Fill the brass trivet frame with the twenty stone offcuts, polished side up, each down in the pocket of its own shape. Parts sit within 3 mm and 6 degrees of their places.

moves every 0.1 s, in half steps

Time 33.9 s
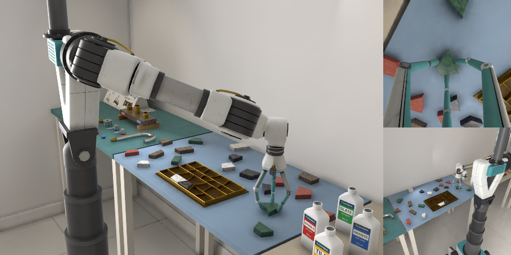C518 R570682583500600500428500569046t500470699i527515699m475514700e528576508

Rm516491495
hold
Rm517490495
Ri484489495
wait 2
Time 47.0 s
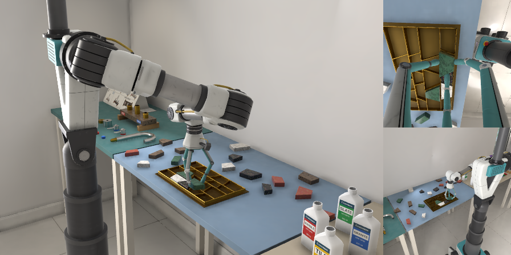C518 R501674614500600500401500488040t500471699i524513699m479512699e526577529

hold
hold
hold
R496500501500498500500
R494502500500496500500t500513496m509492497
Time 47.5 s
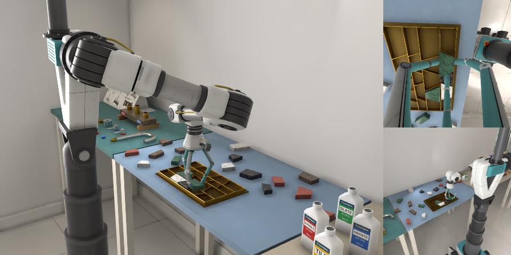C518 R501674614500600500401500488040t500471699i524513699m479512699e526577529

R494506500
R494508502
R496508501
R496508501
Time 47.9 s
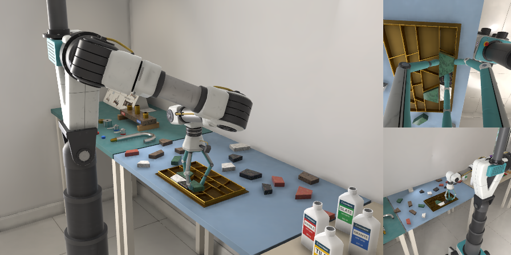C518 R501676614500600500401500486040t500471698i524513699m478512699e525578529

R498508501
R498508501
R498506501
hold
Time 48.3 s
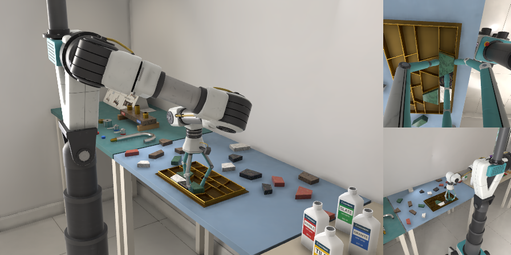C518 R501678614500600501401500487040t500471698i524513699m478512699e525579529

Ri487487495m509493498
hold
hold
R496498501t500507499i493493498m504496499
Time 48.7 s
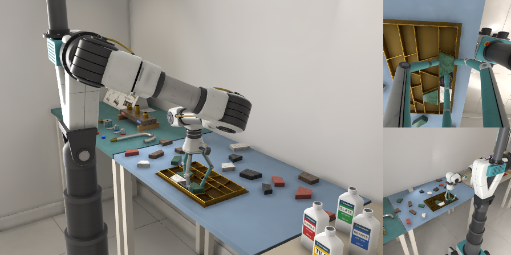C518 R501678614500600501401500487041t500471698i524513699m478512699e525579529

R496500501t500499500i499500500m500500499
R496500501498500501500i501500500m499500500
Rt500499500i501501500m499501500
R498496501t500499500i502501500m498502500
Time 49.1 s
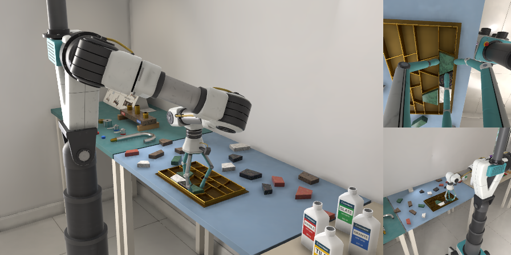C518 R500678614500600500401500487044t500469699i525514699m477512699e525579530

R498494501t500497500i503501500m497502500
R498482501t500491500i509505500m488508500
R498470501t500489501i511507500m487508501
R499454502
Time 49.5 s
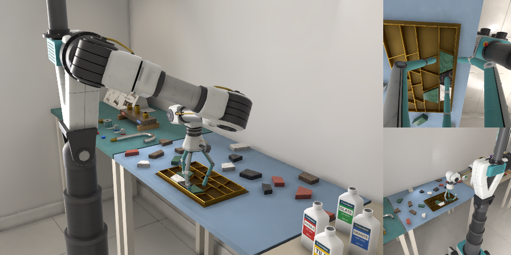C518 R501675614500600500401500486068t500459699i535520699m465520700e525578530

R498446501t500497500
R498446501
R498454501
R496472501
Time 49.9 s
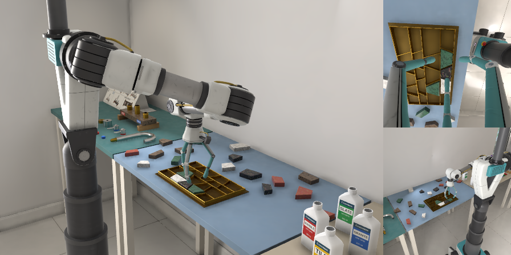C518 R501667614500600500401500487072t500457699i537521699m463521700e527574529

hold
hold
R498498501
hold
B501500501
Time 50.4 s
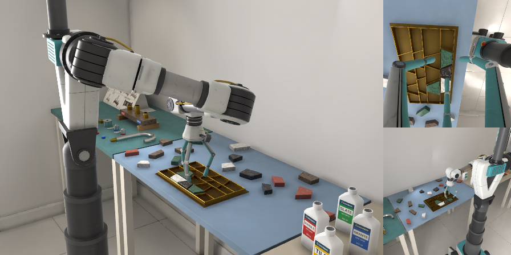C518 R501666614500600500401500487072t500457699i537521699m463521700e527573529

B505500508
B512500522
B521501539
B530502553
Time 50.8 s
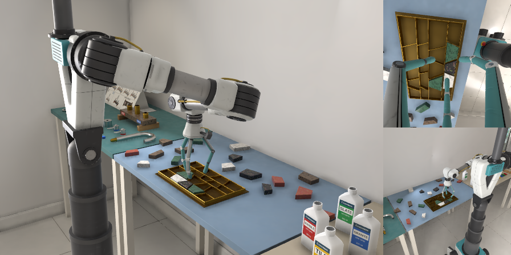C518 R501666623500600500402500479072t500457699i537521699m463521700e532573538

B536502564
B540502572
B542503575
B542503574
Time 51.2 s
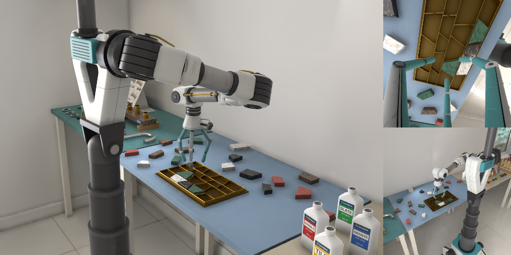C518 R499666649500600500408500460072t500457699i537521699m463521700e547573571

B538503568
B533502559
R495496497 B526501546
B517500531
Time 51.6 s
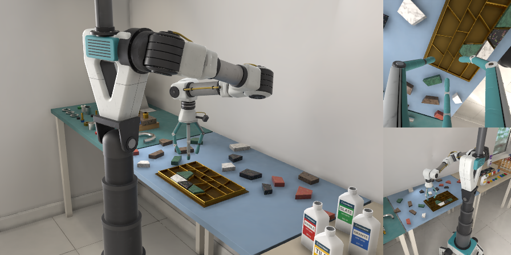C518 R494666669500600499416499446072t500457699i537521699m463521700e554573601

B507500515
hold
hold
hold
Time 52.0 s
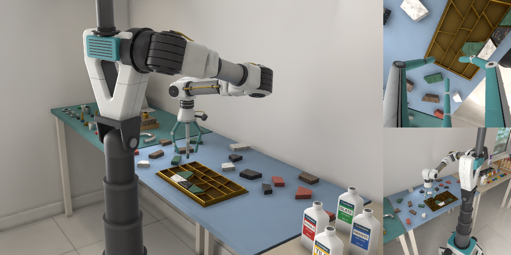C518 R493666670500600500417500445072t500457699i537521699m463521700e555573606

hold
hold
hold
hold
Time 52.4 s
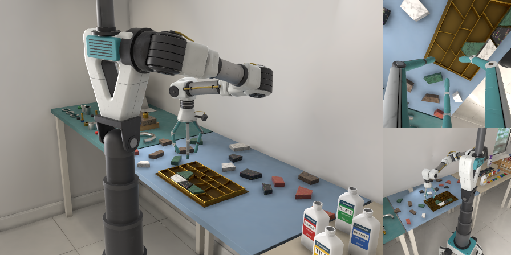C518 R493666671500600500417500445072t500457699i537521699m463521700e554573605

hold
R493498506500502500500
R484498517500506500500
R467504543500516500500
R449512569500526500500
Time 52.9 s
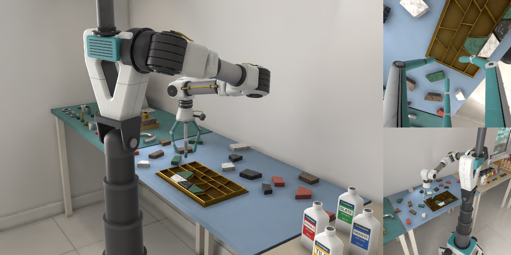C518 R492666673500600500415499448072t500457699i537521699m463521700e552574608

R437522585500534500500
R434528588501534498500
R449534567501526498500
R467534545502516499500
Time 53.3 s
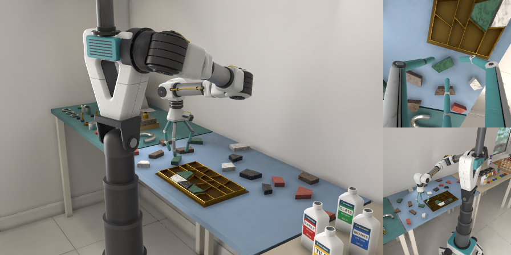C518 R481671688500600499406500465072t500457699i537521699m463521700e539579619

R485530519502508499500
R493522506
R496512501
hold
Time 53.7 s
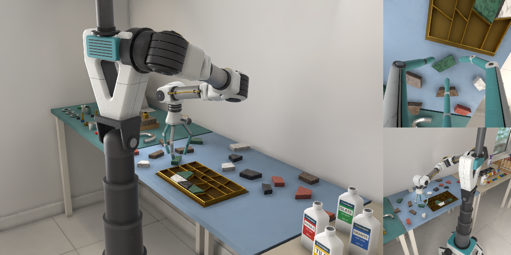C518 R480675690500600500405500468072t500457699i537521699m463521700e536581621

hold
R498498499
hold
R498500499t500502500i498499500m503499499
R498506499t500505500i496498500m505497499
R498516501i496498500m504497500
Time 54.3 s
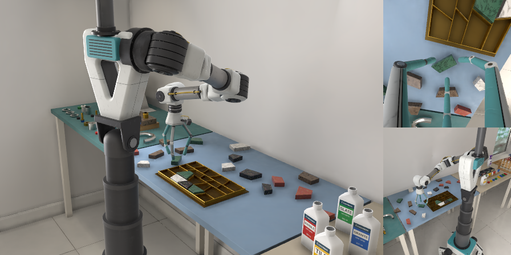C518 R480676690500600500405500468065t500461699i534520699m467519699e536582620

R498526501t500504500i496498500m504498500
R498530501t500504500i496498500m504498500
R498526501t500504500i496498500m504498500
R498518501t500504500i496498500m504498500
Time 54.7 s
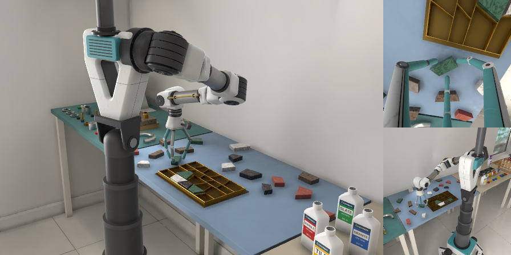C518 R480681690500600500405500467055t500466699i530517699m471517699e535584620

Rt500504500i496498500m504498500
R498504499t500504500i496497500m504498500
Rt500504500i496497500m504498500
Rt500504500i501500500m503498500
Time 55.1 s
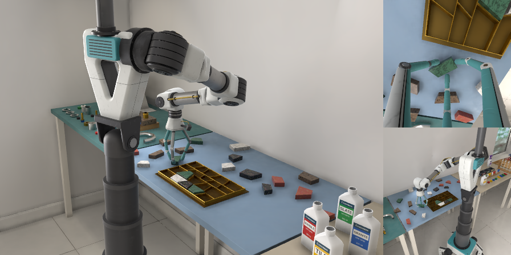C518 R480682690500600500405500467044t500471699i526515700m476514699e534585620

Rt500504500i501501500m503498500
Rt500504500m503498500
Rt500504500m503498500
Rt500499500m499500500
Rt500503499i493496498m505496498
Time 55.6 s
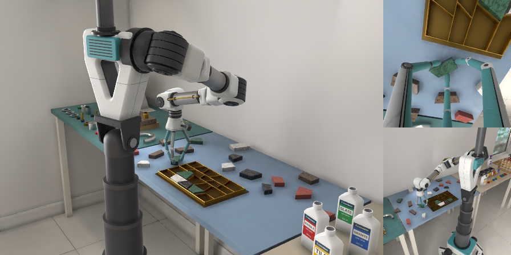C518 R480682690500600500405500467042t500474699i527516700m479513699e534585620

Rt500509498i487492497m512493497
Rt500513497i484491496m516490495
R498496501
R498482501t500510497i490494497m512492496
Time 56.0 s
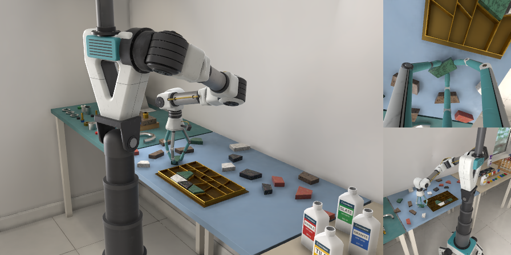C518 R480682690500600500405500468036t500476699i523513699m480512699e534585620

R499464498t500507498i493496498m509493497
R504446493500498500500
R511438480500494500500i492496498e536464489
R530444454500486500500t500509497i490495497m511491496e559462468
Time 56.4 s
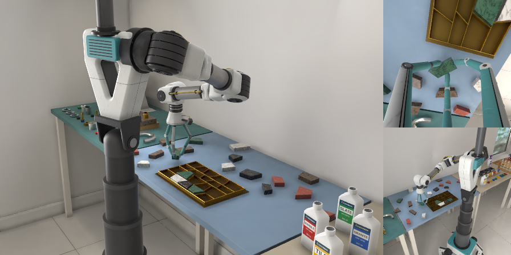C518 R481675689500600500406500466036t500476699i523513699m480512699e537581619

R550456423498476501500t500510497i489494497m513490496
R569474394498468501500t500512497i487493496m514489495
R580486381498464501500t500511497
R584494373500462500500
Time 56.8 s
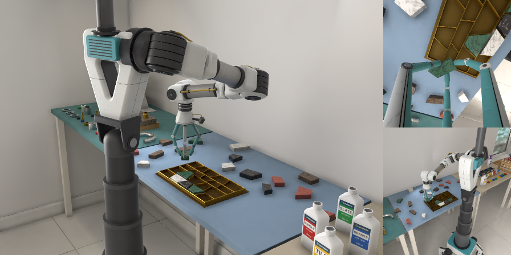C518 R491669674500600500412500452036t500476698i522513698m480512699e552576608

R586498373500460500500m515489495
R584498373500460500500
R584498373498460501500e569464373
R584498373498460499500e562460369
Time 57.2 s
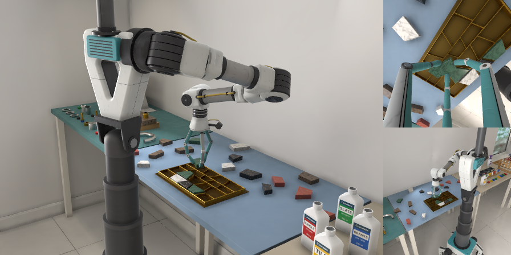C518 R508669650500600500428500431036t500476698i522513698m480512699e565572586

R584498373498460499500e553458361
R583500371498460499500e543462354
R584504373500460500500e531460351
R579508379500462500500
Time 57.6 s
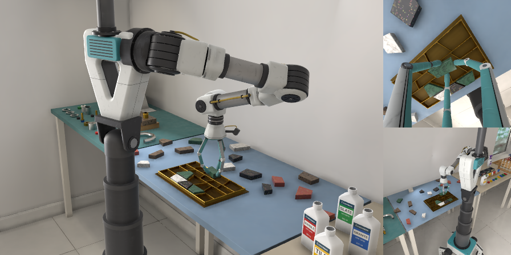C518 R523670628500600500446500416036t500476698i522513698m480512699e573565563

R570512392500466500500i488493497m514488494
R550514421498476499500
R532516451498484499500
R512514478
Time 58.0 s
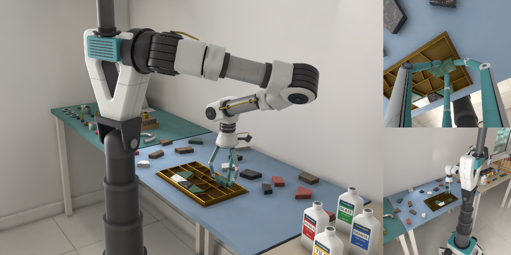C518 R532673615500600500459500409036t500476698i522513699m480511699e574561545

R504510493
hold
hold
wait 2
R499500498502498499500
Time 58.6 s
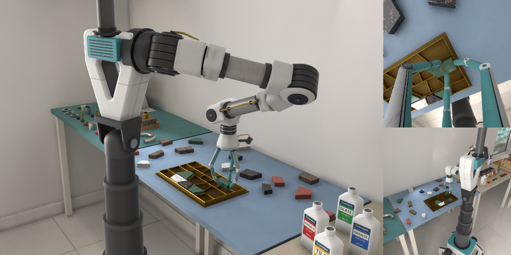C518 R532674614500600499459499409036t500476698i522513699m480511699e574562544

R501504496i490494497
R500508494
R499510496
R498510499
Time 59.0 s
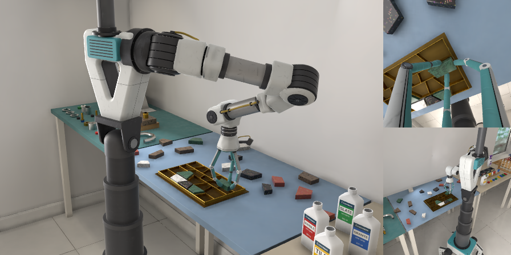C518 R533675614500600500460500408036t500476698i522513699m480511699e574562543

R496510501
R496510499
R498510499
R498510499t499512497m515488494
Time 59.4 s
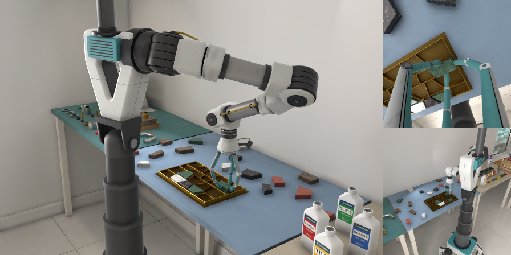C518 R533678614500600500460500408036t500476698i522513699m480511699e574563544

R498508501
R498506501
hold
Rt499512497i491493497
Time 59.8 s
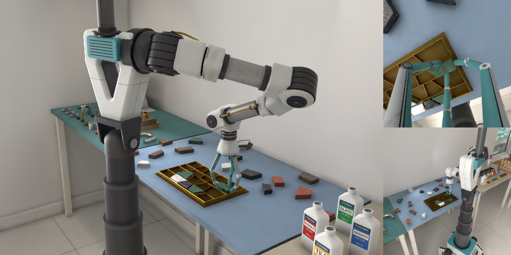C518 R533679614500600500460500408036t500476698i522513699m480511699e574564544

hold
hold
R498498501t499507499i495496499m509493497
R498500501t500501500i499499500m502499500
Rt500499500i501500500m499500500
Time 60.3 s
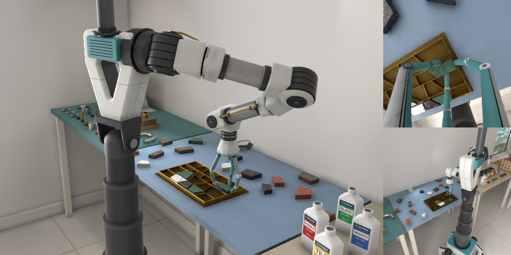C518 R533679614500600500460500408037t500475699i523513699m479512699e574564544

Rt500499500i501501500m499500500
R496498499t500498500i502501500m498501500
R496494499t500498500i502501500m498501500
R496484499t500492500i506504500m491505500
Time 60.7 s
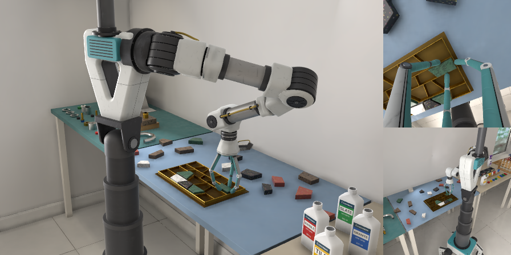C518 R533679614500600500460500408043t500472699i525515699m477513699e574564544

R500474500t500488500i510506500m488507500
R507464502500504500500i508504500
R521460502500510500500
R557464508500526500500
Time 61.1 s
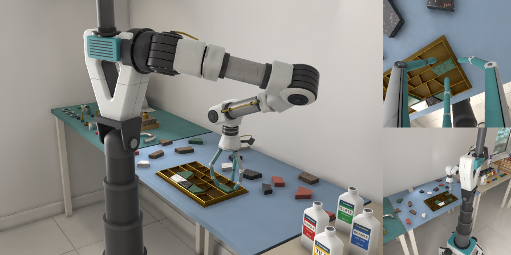C518 R535674614500600500457500410066t500461699i534519699m466520699e574561542

R591472513500544500500
R626484519500558500500t500499501m500500501
R643496519498566501500e501476483
R645504520499566498500e502480493
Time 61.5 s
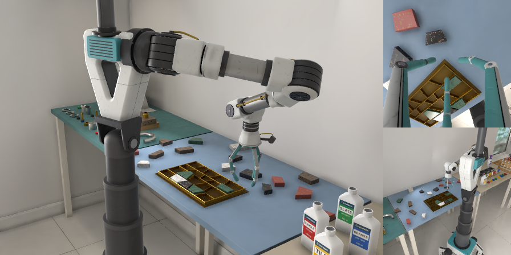C518 R556672617499600500430499428067t500460700i534519699m465520700e574557538

R631508520499562498500
R596512514499546498500
R559512510500530500500
R526510503
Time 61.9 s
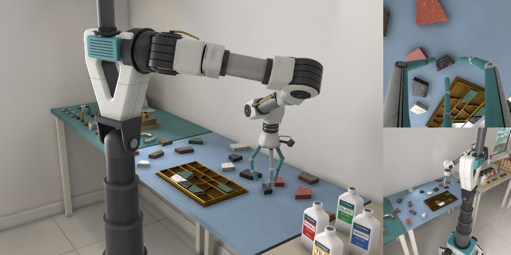C518 R572674619499600500414499449066t500460700i534519699m466520700e575556539

R509506502
R500504500
hold
hold
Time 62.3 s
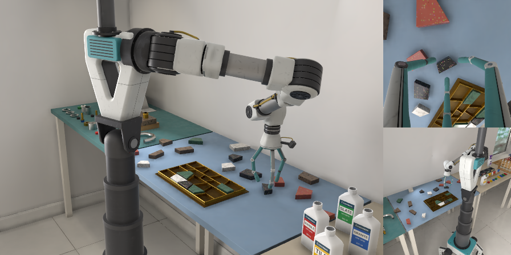C518 R573675619499600500413499450066t500460700i534519699m466520700e575557540

hold
R496506499t500503500i498499501m503499500
R496516499499498498500t500506500i496498501m505497500
R496526501499496498500
R498528501500494500500t500506500i495497500m505497500
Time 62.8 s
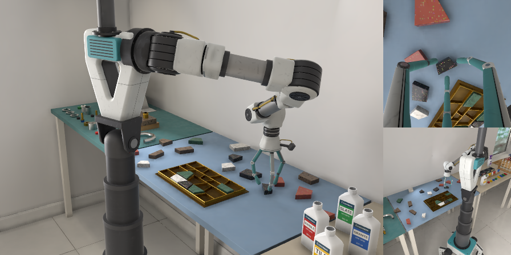C518 R573678620500600500414500449056t500466700i530517700m470517700e575558541

R498524501t500506500i495497500m505497500
R498518501t500506500i495497500m505497500
Rt500506500i495497500m505497500
Rt500506500i495497500m505497500
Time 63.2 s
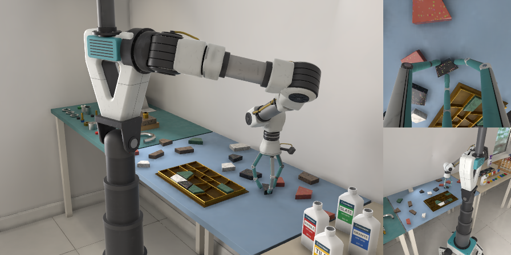C518 R573682620499600500415499447041t500474700i524514700m477513700e574559542

Rt500506500i495497500m505497500
Rt500501500i499500500m501499500
Rt500505498i494497498m507496498
Rt500509497i489493496m512493496
Rt500513496i484491495m517490494
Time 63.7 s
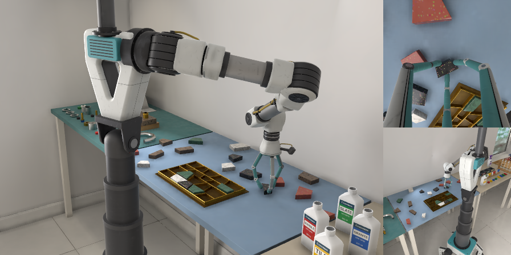C518 R573682620499600500415499447036t500477699i522512699m478513700e574559542

hold
hold
R498480499m517489494
R496462499t500512497
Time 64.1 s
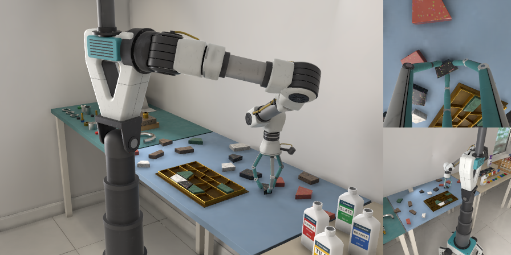C518 R573681620499600500415499447034t500478699i520511699m479513700e574559542

R488444501499498498500i485493495
R473438506499492498500m517488493
R441444511499480498500
R407458517500468500500
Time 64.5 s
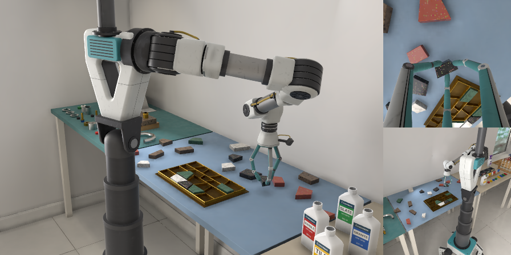C518 R570672620500600500417500444033t500478699i520511699m479512699e575556540

R375474520500458500500e503498526
R359488525500452500500
R349498525500448500500
R349504525501448502500
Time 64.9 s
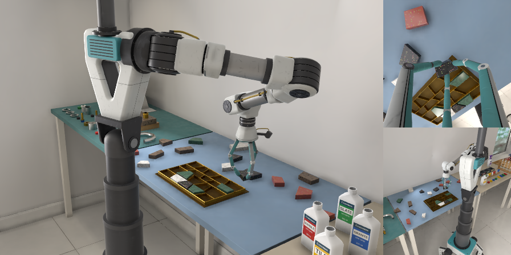C518 R548670624501600500435501424033t500478699i519512699m479512699e575557547

R357508523501450502500
R371512521501456502500
R403516516500468500500
R438516510500480500500m517487494
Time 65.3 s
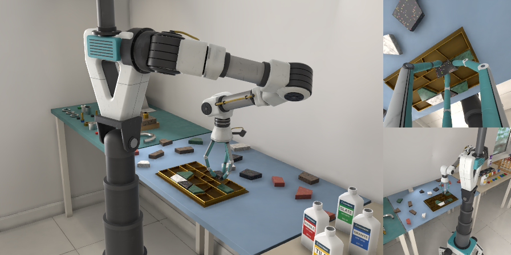C518 R526672628500600500457500410033t500478699i519512699m479512699e574563559

R470514505500490500500
R488510501
hold
hold
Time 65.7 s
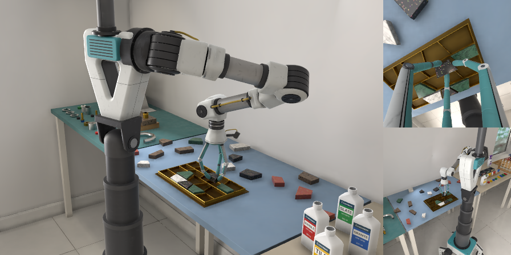C518 R522674629500600500461500408033t500478699i519512699m479512699e573566562

hold
R498498499
R499500496500498500500
R501504496500494500500
R501506496
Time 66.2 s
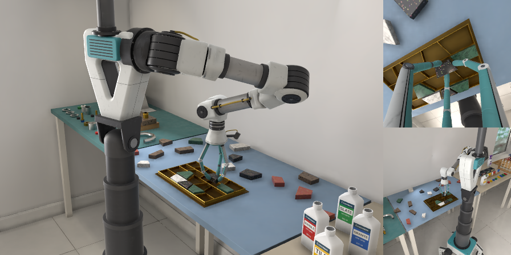C518 R522675628500600500462500407033t500478699i519512699m478512699e573566562

R501508498
R498508499
R498508499t499513496i487493496m516488494
R496508499
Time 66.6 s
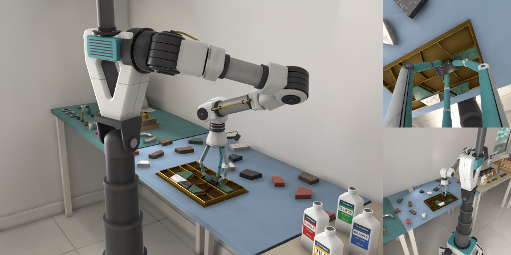C518 R523677628500600500464500407033t500478699i519512699m478512699e573566562

R498508499
hold
hold
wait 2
R496498501t500506498i494496498m509494497
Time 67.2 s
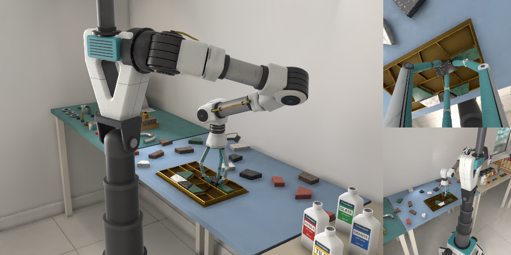C518 R523678628500600500464500407033t500478699i519512699m478512699e573567562

R496500501t500499500i500500501m500500501
Ri501501500m499500500
Rt500499500i501501500m499501500
R498496499t500498500i502502500m499501499
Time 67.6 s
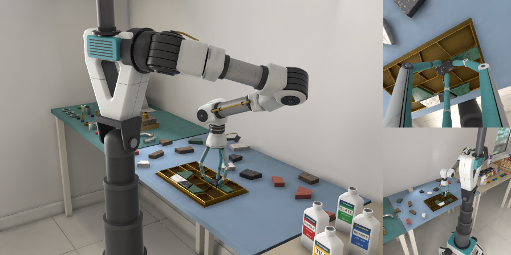C518 R523678628500600500464500407036t500476699i520512699m477513700e573567562

R498494499t500497500i503502500m498501500
R498486499t500491500i510505500m493504500
R500480500t500486500i514507500m489507500
R506472507t500483500i515508500m486508500
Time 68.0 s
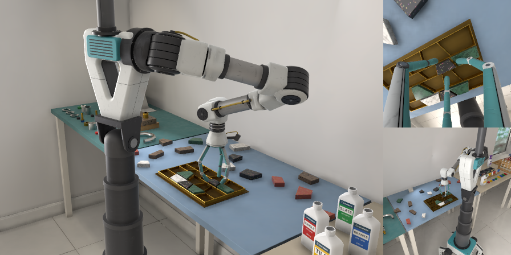C518 R523676628500600500464500407062t500463699i532519699m467519699e573566562

R519468515500496500500t500483500i515508500m485509500e508470498
R553470539500492500500t500488500i511506500
R587476562500488500500
R618488584500486500500
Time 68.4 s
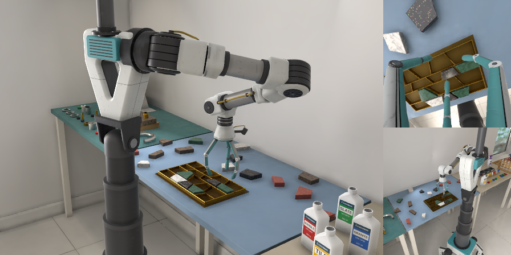C518 R533672635500600500468500405091t500448699i545526699m455526699e574561563

R632498595499484498500
R634506596499482498500
R621508587499484498500
R590510565502488499500
